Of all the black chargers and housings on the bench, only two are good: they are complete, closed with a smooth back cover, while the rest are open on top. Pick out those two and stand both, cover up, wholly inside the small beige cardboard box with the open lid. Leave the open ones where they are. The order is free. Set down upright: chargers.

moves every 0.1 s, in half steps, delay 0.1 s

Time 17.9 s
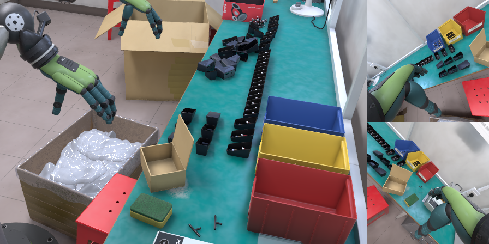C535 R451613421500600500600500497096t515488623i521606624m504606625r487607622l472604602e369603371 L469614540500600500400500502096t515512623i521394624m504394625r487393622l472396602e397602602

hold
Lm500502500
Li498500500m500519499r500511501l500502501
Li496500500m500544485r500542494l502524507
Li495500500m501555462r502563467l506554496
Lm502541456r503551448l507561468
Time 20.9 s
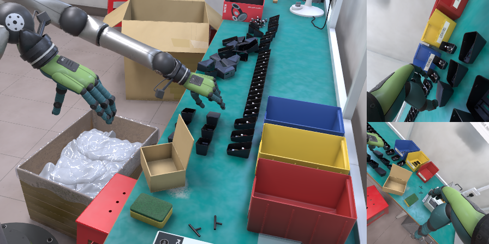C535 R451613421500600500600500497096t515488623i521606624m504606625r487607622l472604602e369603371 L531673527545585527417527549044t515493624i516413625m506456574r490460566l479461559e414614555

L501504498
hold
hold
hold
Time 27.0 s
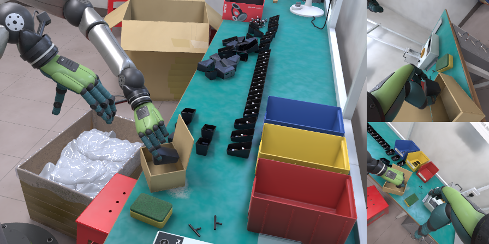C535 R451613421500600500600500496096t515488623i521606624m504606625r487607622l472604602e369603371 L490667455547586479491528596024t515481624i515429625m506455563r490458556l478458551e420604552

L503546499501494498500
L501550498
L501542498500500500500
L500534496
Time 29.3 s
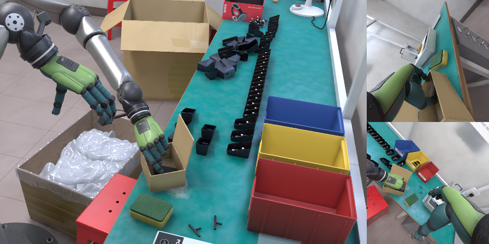C535 R451613421500600500600500496096t515488623i521606624m504606625r487607622l472604602e369603371 L490674454548586482486527595028t515484624i515426626m506455563r490458556l478458551e420604547

L487464506499494506500t500499500m500501507r500501504l500501503
L478468510498488508500t500503500i500494500m500502507l501502506
L472472520498478511500t500504500m500500506r500501506l500501504e463564546
L470472531498472511500m500500505
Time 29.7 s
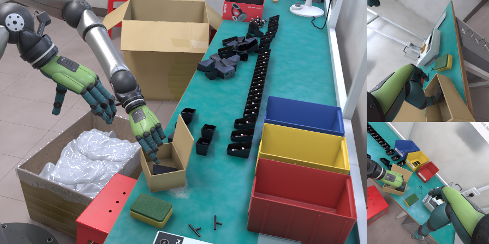C535 R451613421500600500600500497096t515488623i521606624m504606625r487607622l472604602e369603371 L485667457545588486475528593031t515485624i515421626m506457571r490460561l478460556e416610556

L468472534498468511500r500500504l500500502
L463472534497466512500r500500502
L465474535499466513500r500500502
L469476535498466515500l500500501
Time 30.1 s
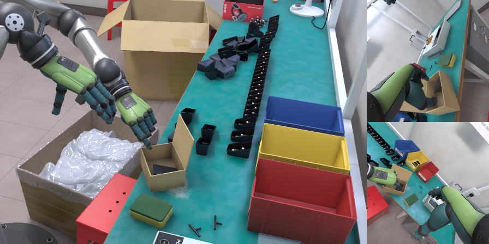C535 R451613421500600500600500497096t515488623i521606624m504606625r487607622l472604602e369603371 L478662464540592493453526585033t515486624i515420626m506457574r490460565l478460558e410618562

L478482533498466515500l500500501
L487488534499468513500
L497492536499468513500l501501501
L506498536498466515500
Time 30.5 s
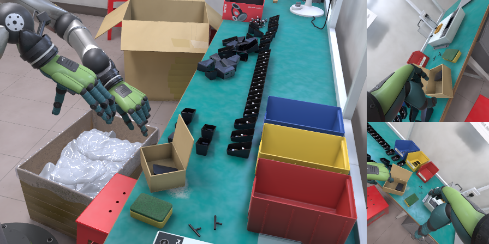C535 R451613421500600500600500497096t515488623i521606624m504606625r487607622l472604602e369603371 L474658472530595501431521569033t515486624i515420626m506457574r490460566l478460559e406622565

L517502534498466515500
L528506535499466513500
L538512537499468513500
L549518539498468515500e513490482
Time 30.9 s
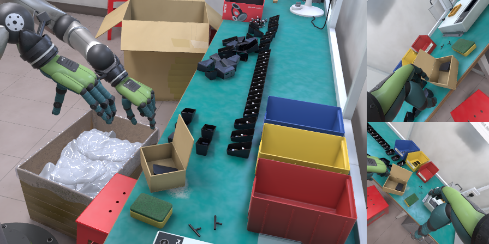C535 R451613421500600500600500496096t515488623i521606624m504606625r487607622l472604602e369603371 L478659480519598505414514548033t515486624i515420626m506457574r490460566l479461559e405623564

L558522540498466515500
L562522537499466513500
L562524537499466513500
L565526539497466512500
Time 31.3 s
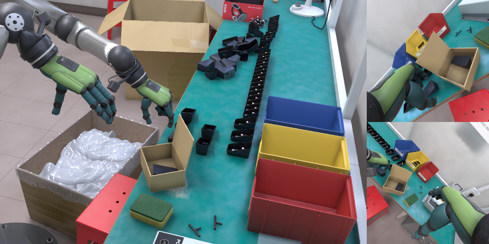C535 R451613421500600500600500496096t515488623i521606624m504606625r487607622l472604602e369603371 L490664489506600507403504524033t515486624i515420626m506457574r490460566l479461559e408621559

L563532538497468512500
L551532531499476509500
L527534517500486504500
L509528505
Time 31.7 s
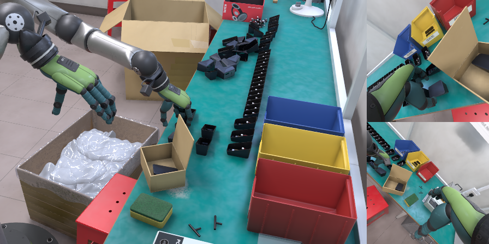C535 R451613421500600500600500496096t515488623i521606624m504606625r487607622l472604602e369603371 L502671496495600505400495504033t515486624i515420626m506457574r490460566l479461559e412618550

L503518502
L500508500
hold
L500500500
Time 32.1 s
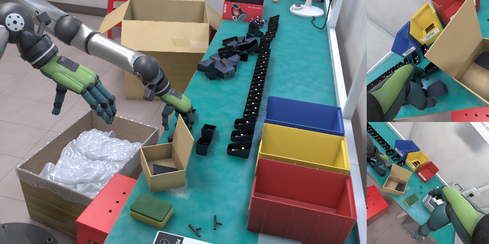C535 R451613421500600500600500497096t515488623i521606624m504606625r487607622l472604602e369603371 L502674497496600505400495503033t515486624i515420626m506457574r490460566l479461559e412618548

hold
hold
L500512500501500503500
L499524502501502505500
L498530503
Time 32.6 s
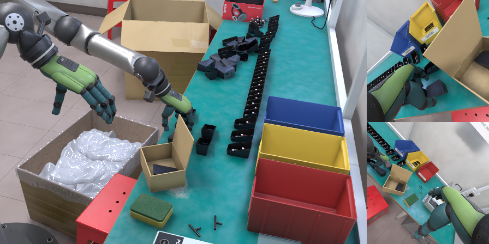C535 R451613421500600500600500496096t515488623i521606624m504606625r487607622l472604602e369603371 L502677497494600505400493503033t515486624i515420626m506457574r490460566l479461559e412618546

L500530504
L499528502502500501500
L500522500
L501512498
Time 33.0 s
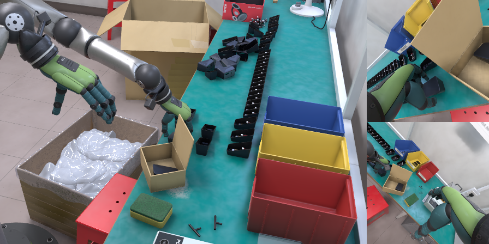C535 R451613421500600500600500496096t515488623i521606624m504606625r487607622l472604602e369603371 L502683497493600506400493504033t515486624i515420626m506457574r490460566l479461559e412619544

hold
hold
Lt500497500i500503500
Lt500491500i500509500
Lt500488500i500512500
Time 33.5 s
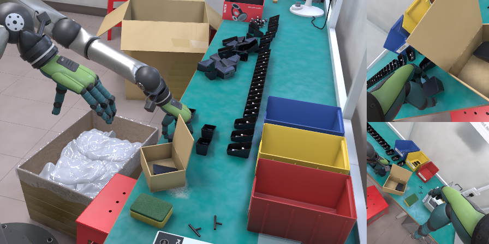C535 R451613421500600500600500496096t515488623i521606624m504606625r487607622l472604602e369603371 L502684497493600506400493504028t515484625i515424626m506457574r490460566l479461559e411619544

Lt500489500i500506500
Lt500499499i500504499
Lt501496499i501508498m500500499r500499499l500500499
Lt501491498i502513497m500500497r500500497l500500497
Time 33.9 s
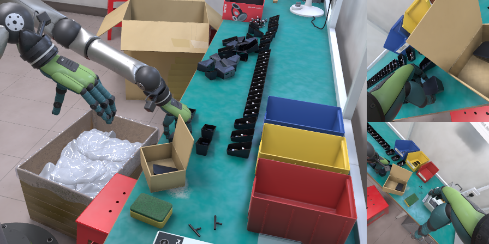C535 R451613421500600500600500496096t515488623i521606624m504606625r487607622l472604602e369603371 L502684497493600506400493504024t515481625i515427626m506457574r490460566l479461559e411619544

Lt501488498l501500497
Lt501487498i501512498m500500497r500500497
Lm500500497r500500497l501499498
Lm500500497l500500498
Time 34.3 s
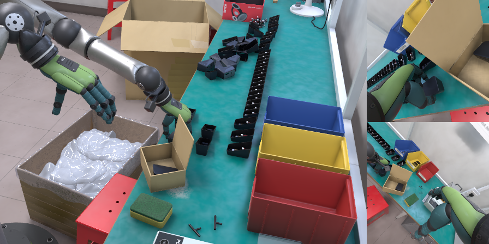C535 R451613421500600500600500496096t515488623i521606624m504606625r487607622l472604602e369603371 L502684497493600506400493504023t515480624i515428625m506457570r491460563l479461556e411619544

Lm500500497r500500497l500500498
Lm500500497r500500497l500500498
L500496500
L500482500t500488498m500500497r499499498l500499498
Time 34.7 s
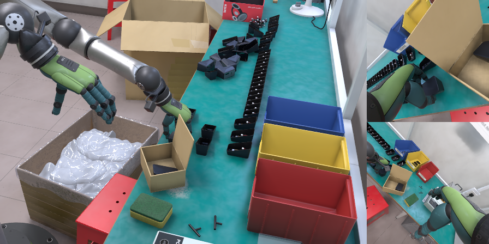C535 R451613421500600500600500496096t515488623i521606624m504606625r487607622l472604602e369603371 L502683497493600506400493504023t515480624i515428626m506457566r491460559l479461553e411619544

L499462502
L498434499500502500500e511484528
L493418496499506502500m500499498r500499498l500499499
L475432483499518502500
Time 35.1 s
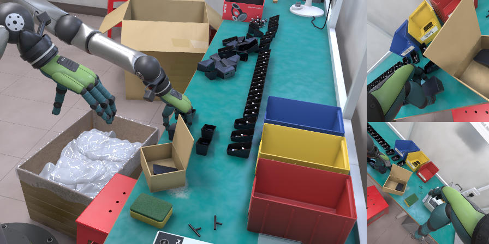C535 R451613421500600500600500497096t515488623i521606624m504606625r487607622l472604602e369603371 L501670497493600506400493506023t515480624i515428626m506456564r490459557l479459552e413617549

L458454470500530500500
L448478466500534500500m500499500r500498499l500499500
L450494467499536502500
L454500463501538503500
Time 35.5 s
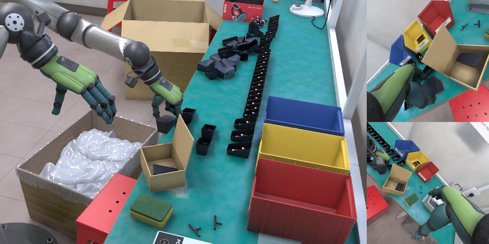C535 R451613421500600500600500497096t515488623i521606624m504606625r487607622l472604602e369603371 L491664490495600508405493530024t515480624i515428626m506455563r490457556l478458551e411618556

L463498461500536500500
L473498460500536500500
L483500462499536502500
L494498459499536502500
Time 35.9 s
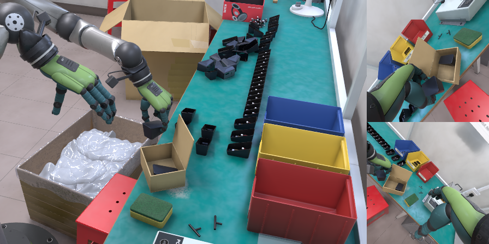C535 R451613421500600500600500496096t515488623i521606624m504606625r487607622l472604602e369603371 L485664482497600509417492555024t515480624i515428626m506455563r490457556l478458551e411619555

L504498458500536500500
L514498457500536500500
L518498455500536500500
L521498457498534499500
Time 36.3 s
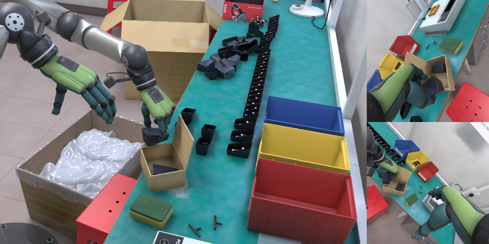C535 R451613421500600500600500496096t515488623i521606624m504606625r487607622l472604602e369603371 L487664473499600510433492573024t515480624i515428626m506455563r490457556l478458551e413616550

L521500461498530499500
L514508473500522500500
L507512485500512500500
L503512495
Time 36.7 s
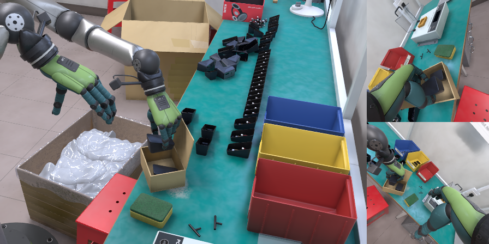C535 R451613421500600500600500496096t515488623i521606624m504606625r487607622l472604602e369603371 L490665466501600510449492586024t515480624i515428626m506455563r490457556l478458551e416611538

L502504497500502500500
hold
hold
hold
L502516501501504498500
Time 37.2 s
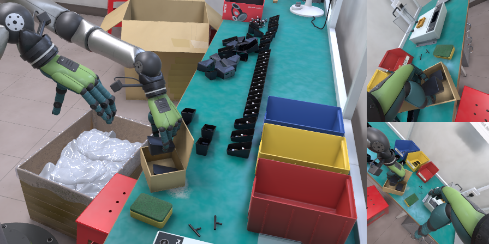C535 R451613421500600500600500497096t515488623i521606624m504606625r487607622l472604602e369603371 L491666465501600509450492586024t515480624i515428626m506455563r490457556l478458551e416611537

L501532498499506497500
L499542497500504500500
L502542497
L503536490
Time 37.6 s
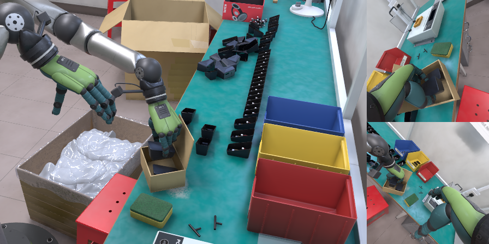C535 R451613421500600500600500496096t515488623i521606624m504606625r487607622l472604602e369603371 L491671465502600510452492588024t515480624i515428626m506455563r490457556l478458551e415612535

L505528484
L506516478
L508506479
L504500489500494500500
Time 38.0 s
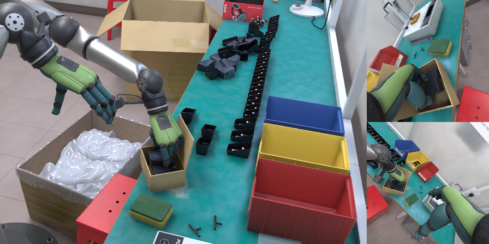C535 R451613421500600500600500496096t515488623i521606624m504606625r487607622l472604602e369603371 L492678462501600510452492588024t515480624i515428626m506455563r490457556l478458551e415611527

L500500500498488499500
L496500507498480499500
L495500509500472500500e499514532
L495500509500468500500
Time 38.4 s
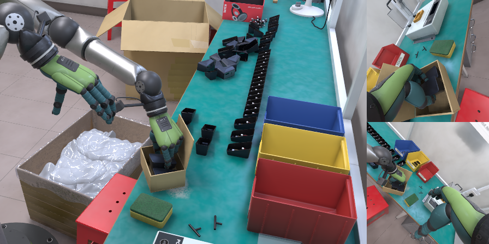C535 R451613421500600500600500497096t515488623i521606624m504606625r487607622l472604602e369603371 L492678461501600509445493583024t515480624i515428626m506455563r490457556l478458551e414612528

L496500511500466500500
L496500511500466500500
L497500510500468500500
L496504507500472500500
